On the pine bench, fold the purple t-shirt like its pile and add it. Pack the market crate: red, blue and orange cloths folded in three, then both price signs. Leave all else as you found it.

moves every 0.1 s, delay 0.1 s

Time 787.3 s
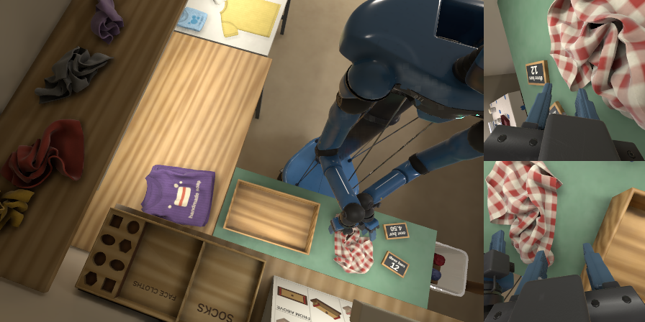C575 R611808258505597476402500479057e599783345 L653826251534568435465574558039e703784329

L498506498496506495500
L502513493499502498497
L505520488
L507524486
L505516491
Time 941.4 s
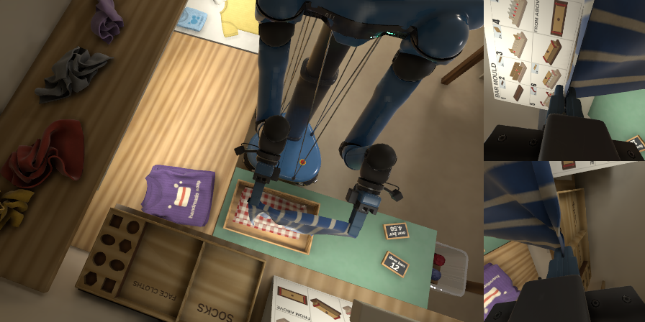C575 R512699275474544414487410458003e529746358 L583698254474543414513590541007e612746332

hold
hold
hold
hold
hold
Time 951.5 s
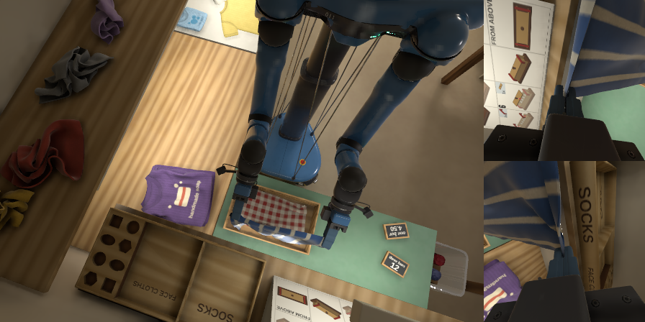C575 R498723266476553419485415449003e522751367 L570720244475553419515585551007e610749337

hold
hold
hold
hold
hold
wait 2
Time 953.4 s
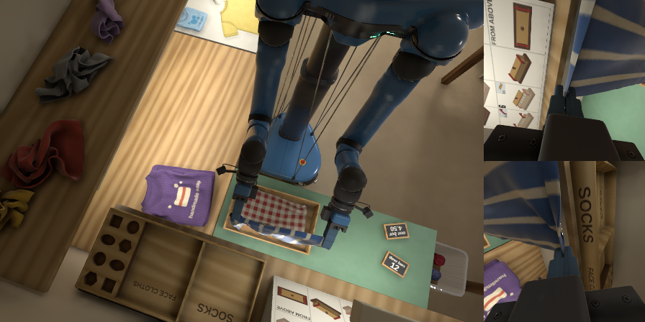C575 R498723266476553419485415449003e522751367 L570720244475553419515585551007e610749337

hold
hold
hold
hold
R499506501502501499500 L500506501501500500500
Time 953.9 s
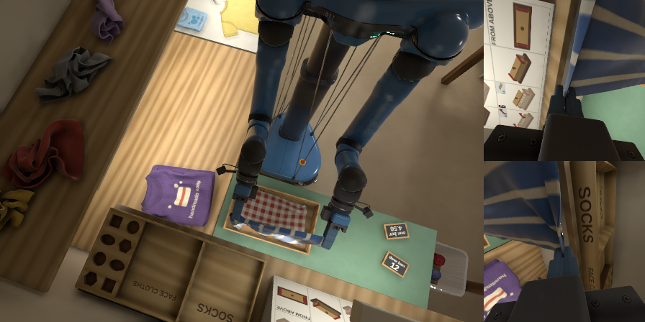C575 R498723266476553419485415449003e522751367 L570720244475553419515585551007e610749337

R499513502503501499500 L500512502502500499500
R500512503503500499500 L501512504502500499500
R501507505 L502508507502500500500
R502504509501500500500 L503505511502500500500
R503504513502500500500 L504503513
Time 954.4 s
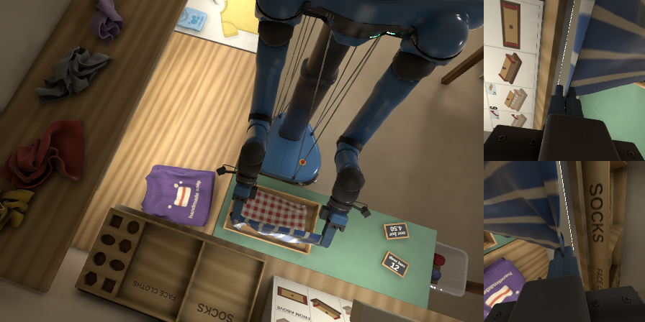C575 R498728267476556421484417446003e523752369 L570725246476556421516583553007e612751341

R505503516 L505503516502500499500
R506503518501501499500 L505503517
R505503517501501499500 L505503516
R505504516502500500500 L505504516502500500500
R505504515502500500500 L505504515
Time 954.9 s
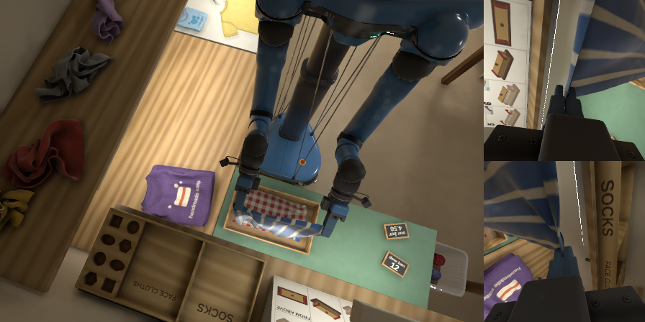C575 R501730276476558422483419444003e524755375 L573727255476558422517582555007e614754346

R504506513502500499500 L504505513502500499500
R504506512502500499500 L504507512502500499500
R504507512 L504507512502500499500
R504508512502500500500 L504508512
R503509512 L504508512502500500500
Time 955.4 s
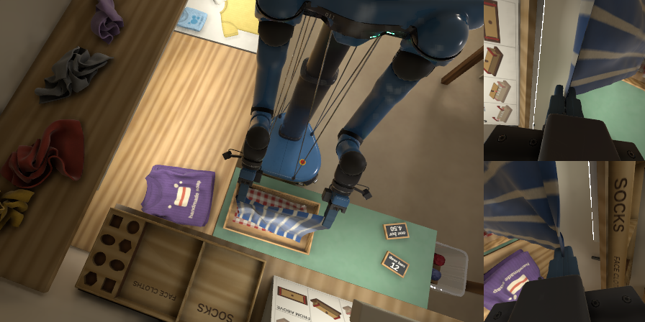C575 R503733283477561424482421442003e526758381 L575731262477561424518579558007e616756351

R503508512502500499500 L504509512502500500500
R503509512502500499500 L503509512502500499500
R503510512502500500500 L503510511502500499500
R503509510502500500500 L503509510
R502505506 L502506507501500500500
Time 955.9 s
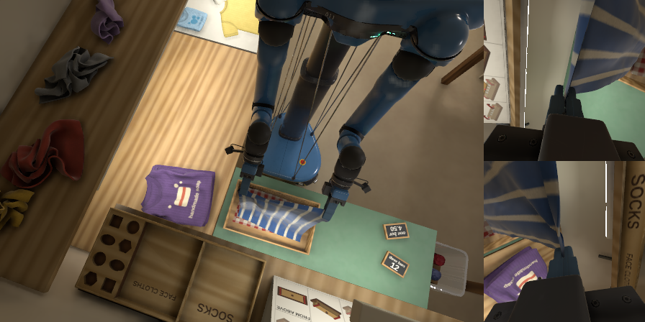C575 R505739290478564427482423439003e527760387 L577736268478564426518577561007e619759356

hold
hold
hold
hold
hold
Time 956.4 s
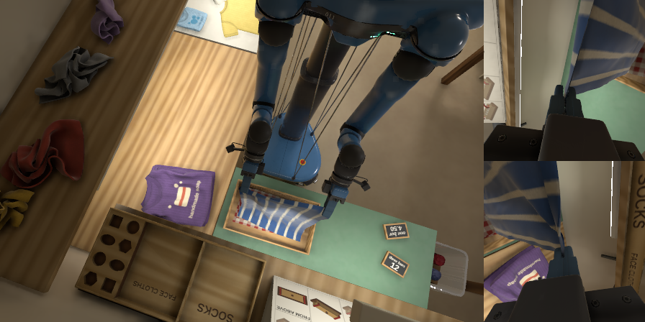C575 R505739291478565427481424438003e527760388 L577737269478564427518577561007e619759357

R500500501
hold
hold
hold
hold
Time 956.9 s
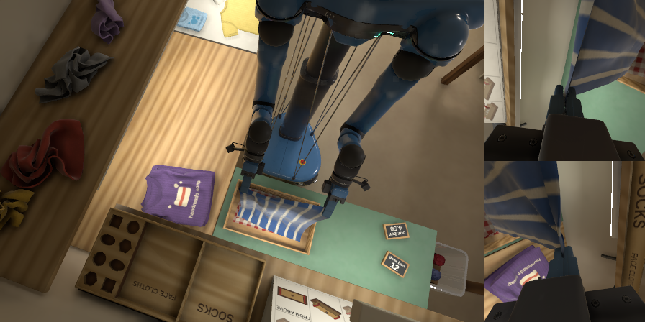C575 R505740291478565427481424438003e527760388 L577737269478564427518577561007e619759357

hold
hold
hold
hold
hold
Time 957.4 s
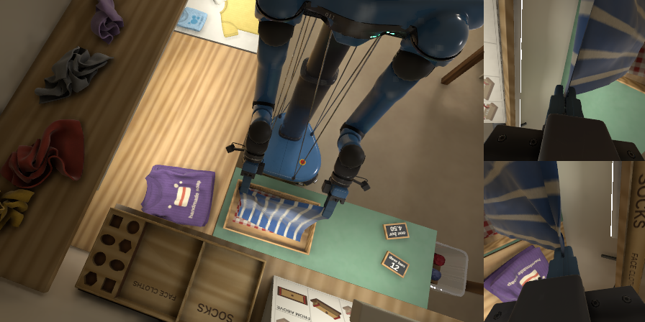C575 R505740291478565427481424438003e527760388 L577737269478564427518577561007e619759357

hold
hold
hold
hold
hold
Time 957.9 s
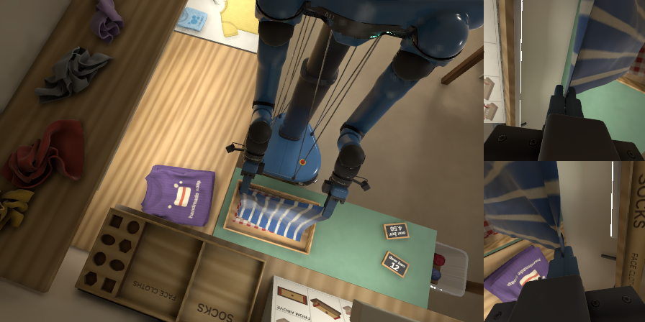C575 R505740291478565427481424438003e527760388 L577737269478564427518577562007e619759357

hold
hold
hold
hold
hold
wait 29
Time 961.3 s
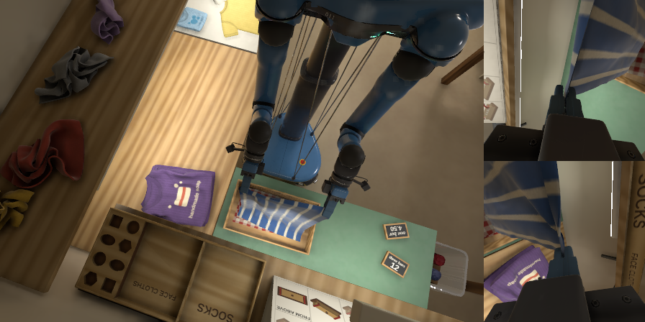C575 R505740291478565427481424438003e527760388 L577737269478564427518577561007e619759357

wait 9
R498494495499500500500 L499493494499500500500
R496488490498500500500 L497487488
R496487487498500500500 L496486485498500500500
R496488486498500501500 L495488485498500501500
R496488486498500501500 L496488486498500501500
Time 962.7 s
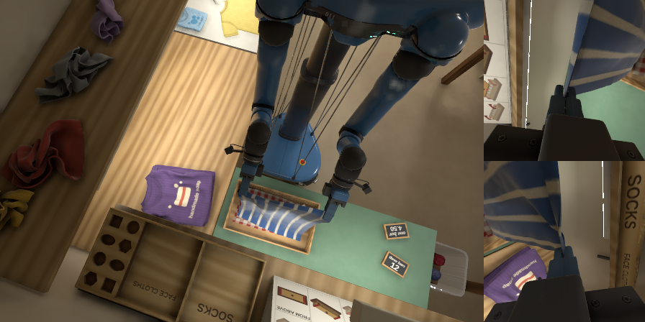C575 R504735286478563425482422440003e526758382 L576732264478562425518578560007e616756351

R496489487498500501500 L497488487498500501500
R496489488498500501500 L497489488498500501500
R495490487498500500500 L496490488498500500500
R495492486498500500500 L496493487498500500500
R495494485498500501500 L496494487498499501500
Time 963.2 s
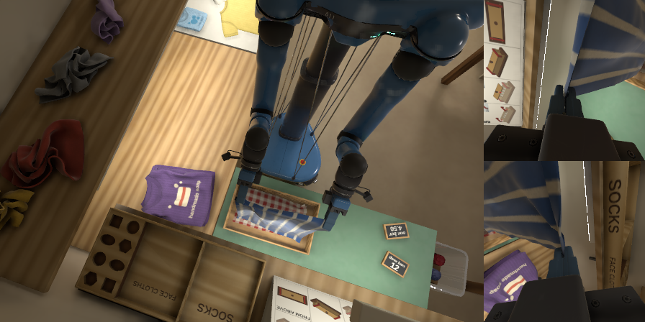C575 R502729279477560423482420443003e524755374 L573726257477560423517580557007e613753344

R495494485498500501500 L496495487498500501500
R495494485497500501500 L496495488497500501500
R495494485 L497496488
R495495485498501501500 L497495488498500500500
R495495484498501501500 L497496488498500500500
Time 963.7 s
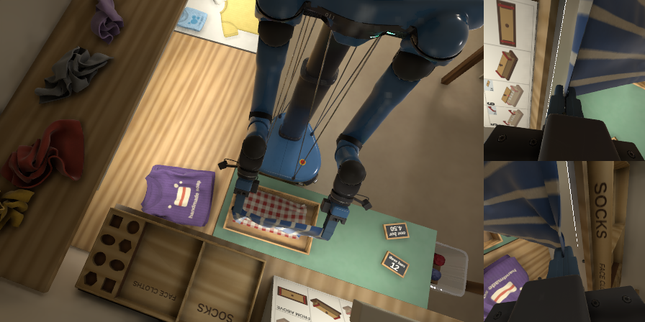C575 R499726270476556421484417446003e523752369 L571724250476557421516582554007e611751341

R495496483498500500500 L497497488498500501500
R495497483498500500500 L496497488498500501500
R495498484498500501500 L497498489498500501500
R497499490 L498499494
L500499499499500500500
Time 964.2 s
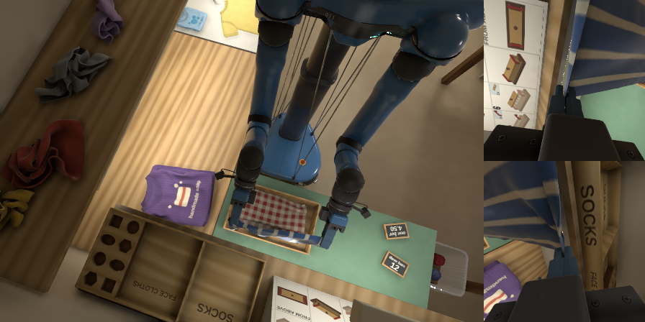C575 R496725261476554419484416449003e522750364 L569723243476554419515584552007e611750338

hold
hold
hold
hold
hold
